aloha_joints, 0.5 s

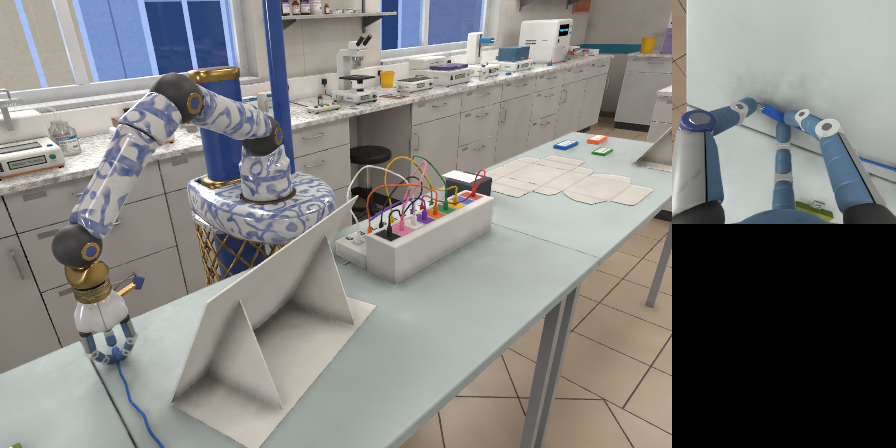R joints 59 59 -11 77 7 48 -63, 266 -506 17, -9 2 -100, 99 -12 -9, 24, tips 0 -43 147, 8 4 147, -8 4 147. Torso joints 583. Base. Camera 1071 -592 593, -70 58 -42, 65 76 -4
[1.032, 1.022, -0.191, 1.344, 0.124, 0.841, -1.105, 0.17, 0.000, -0.043, 0.147, 0.008, 0.004, 0.147, -0.008, 0.004, 0.147, 0.583, 0.000, 0.000, 0.000]

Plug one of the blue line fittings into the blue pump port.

[0.837, 1.467, -0.413, 0.587, -0.103, 1.582, -0.841, 0.15, 0.000, -0.044, 0.147, 0.005, 0.004, 0.145, -0.004, 0.006, 0.146, 0.583, 0.000, 0.000, 0.000]
